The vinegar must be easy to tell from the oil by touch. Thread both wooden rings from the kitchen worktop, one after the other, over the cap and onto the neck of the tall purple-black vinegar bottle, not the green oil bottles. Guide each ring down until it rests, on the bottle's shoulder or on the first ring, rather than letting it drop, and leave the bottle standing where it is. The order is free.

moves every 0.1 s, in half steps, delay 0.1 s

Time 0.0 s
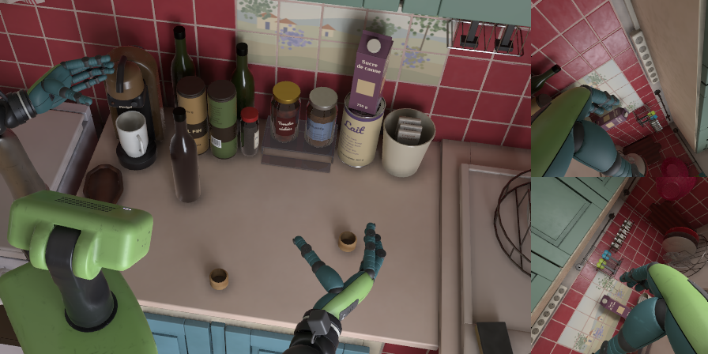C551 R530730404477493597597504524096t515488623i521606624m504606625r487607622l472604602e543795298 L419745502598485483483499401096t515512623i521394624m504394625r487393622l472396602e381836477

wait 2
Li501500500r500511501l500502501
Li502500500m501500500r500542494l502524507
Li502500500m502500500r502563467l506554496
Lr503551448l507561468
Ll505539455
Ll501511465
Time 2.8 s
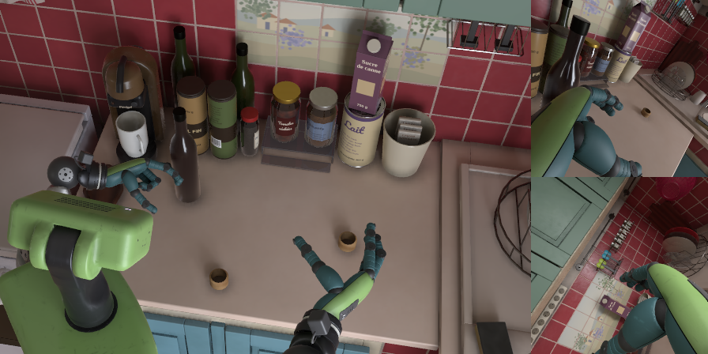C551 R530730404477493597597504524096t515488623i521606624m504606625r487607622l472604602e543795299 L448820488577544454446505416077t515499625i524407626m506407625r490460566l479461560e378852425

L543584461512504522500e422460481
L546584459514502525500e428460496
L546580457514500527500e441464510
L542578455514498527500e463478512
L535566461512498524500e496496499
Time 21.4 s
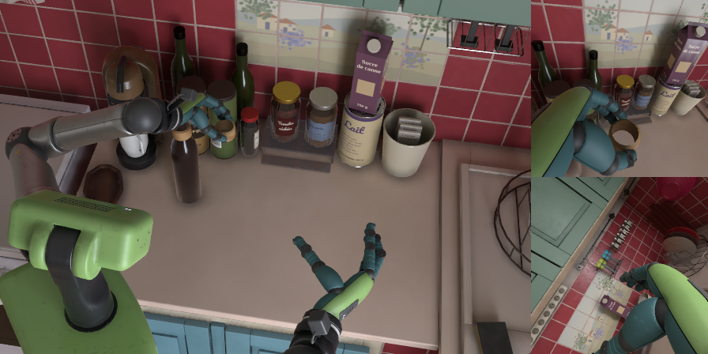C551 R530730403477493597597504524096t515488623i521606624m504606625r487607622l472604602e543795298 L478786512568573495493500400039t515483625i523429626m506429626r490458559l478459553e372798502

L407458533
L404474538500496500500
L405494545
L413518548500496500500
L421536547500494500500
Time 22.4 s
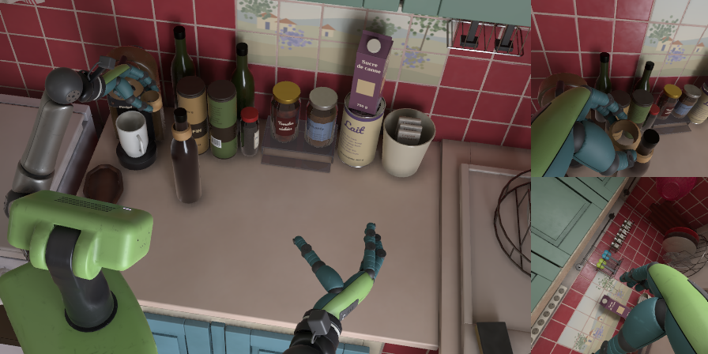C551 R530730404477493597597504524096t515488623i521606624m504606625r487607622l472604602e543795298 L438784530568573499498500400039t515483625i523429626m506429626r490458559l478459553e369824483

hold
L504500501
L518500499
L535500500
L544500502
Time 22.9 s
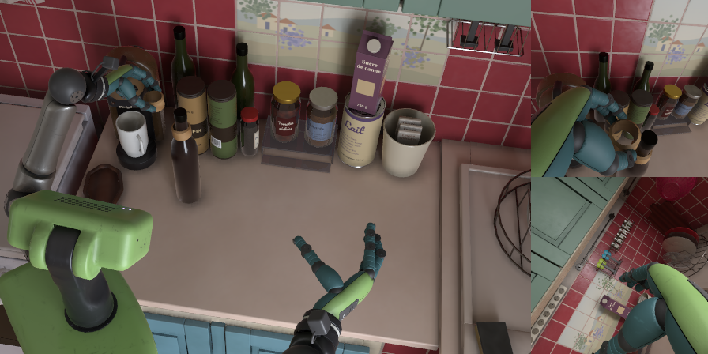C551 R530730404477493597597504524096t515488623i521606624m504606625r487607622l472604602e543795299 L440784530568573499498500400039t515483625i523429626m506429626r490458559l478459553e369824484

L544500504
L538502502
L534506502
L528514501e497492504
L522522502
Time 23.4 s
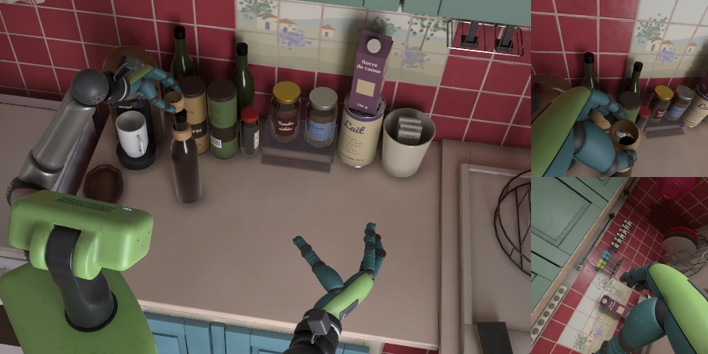C551 R530730404477493597597504524096t515488623i521606624m504606625r487607622l472604602e543795299 L451785531568573499498500400039t515483625i523429626m506429626r490458559l478459553e370820488

L512528500
L504534501500500500500
L498538500
L498542500
L500540500
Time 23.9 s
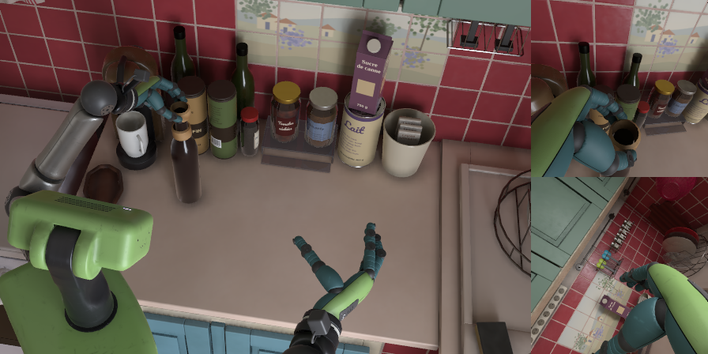C551 R530730404477493597597504524096t515488623i521606624m504606625r487607622l472604602e543795299 L453794531568573499498500400039t515483625i523429626m506429626r490458559l478459553e369824484

L500534500
L500526500
L500520500
hold
L500502500
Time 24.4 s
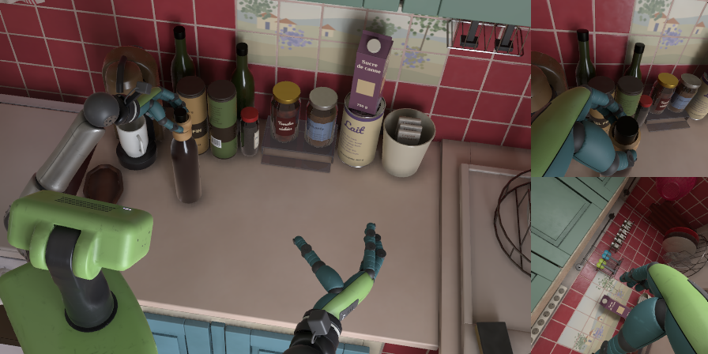C551 R530730404477493597597504524096t515488623i521606624m504606625r487607622l472604602e543795298 L453802531568573499498500400039t515483625i523429626m506429626r490458559l478459553e369830478

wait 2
L500500500500498500500t500497500i500502500m500501500
Lt501500500i500501500m500501500
Lt500501500i500499500m500499500
Lt500502500i500498500m500498500
Lt500502500i500497500m500497500
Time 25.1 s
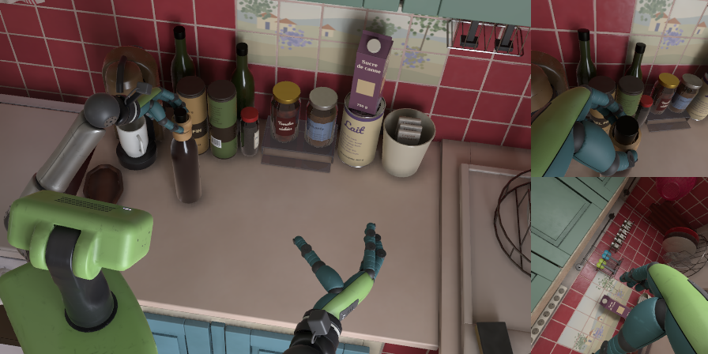C551 R530730404477493597597504524096t515488623i521606624m504606625r487607622l472604602e543795299 L453802531568573499499500400041t516484625i524428626m506429626r490458559l478459553e369830478

Lt500503500i500497500m500497500
Lt500507500i500490500m500490500r500500502l500500502
L498498500t500512500i500486500m500485500r500501505l500500503
L490488500t499514499i500484499m500483499
L480474501500502500500t499509499r500501504
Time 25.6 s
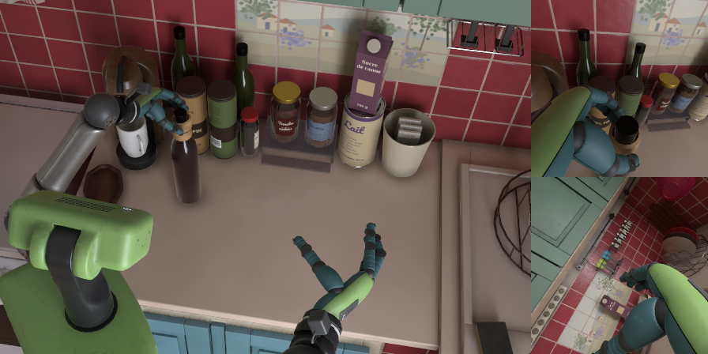C551 R530730404477493597597504524096t515488623i521606624m504606625r487607622l472604602e543795299 L453802531568573499499500400059t516492625i524417626m506418626r490459561l478459555e369830478

L465452500t500503500l500500502
L451434500i500498500r500500502
L441424500l501502503
L435422501
L433424501l500501501e485456528
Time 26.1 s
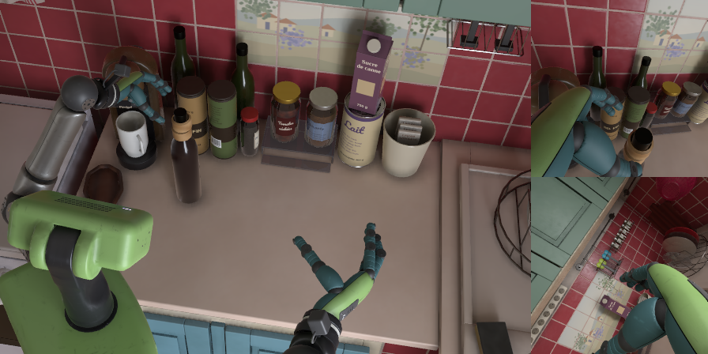C551 R530730404477493597597504524096t515488623i521606624m504606625r487607622l472604602e543795298 L442788531568573499498500400078t515500625i524407625m506407625r490459565l478460558e367824483

L439432500e464448518
L451446500e458450509
L467464501l501500500e467464502
L484480499e484482501
Le496494499
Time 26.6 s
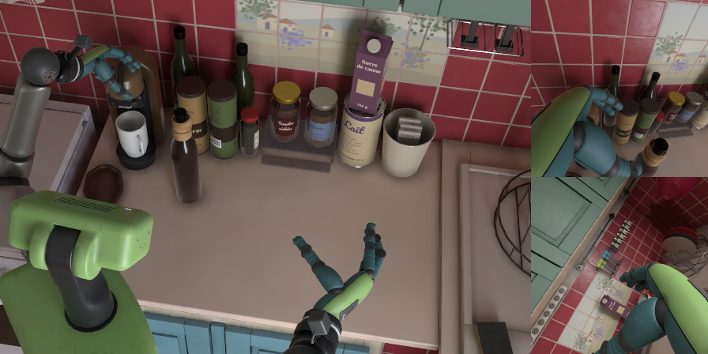C551 R530730404477493597597504524096t515488623i521606624m504606625r487607622l472604602e543795298 L428771531568573499498500400078t515500625i524407625m506407625r490459566l478461559e360812487

hold
hold
hold
hold
hold
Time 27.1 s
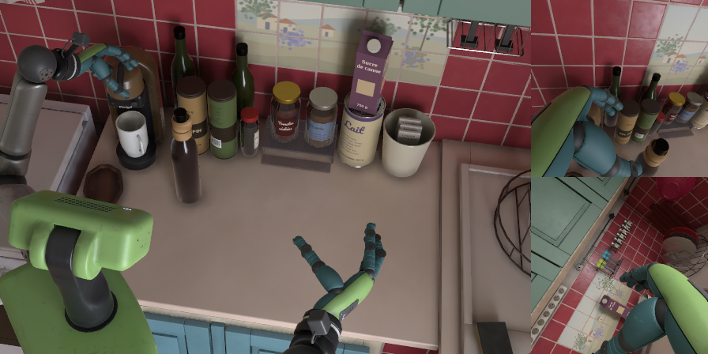C551 R530730404477493597597504524096t515488623i521606624m504606625r487607622l472604602e543795299 L427771531568573499498500400078t515500625i524407625m506407625r490459566l479461559e359811487

hold
hold
hold
hold
hold
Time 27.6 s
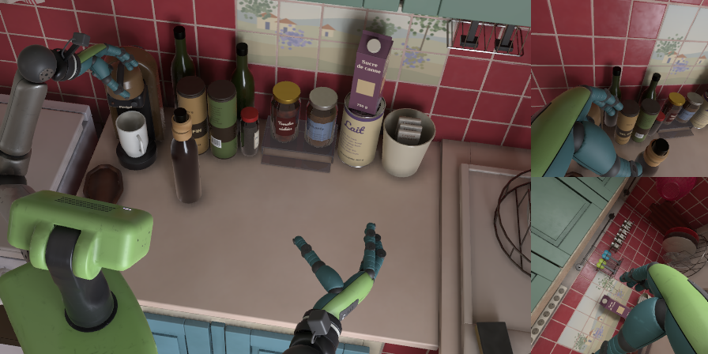C551 R530730404477493597597504524096t515488623i521606624m504606625r487607622l472604602e543795299 L427771531568573499498500400078t515500625i524407625m506407625r490459566l479461559e359811487

done
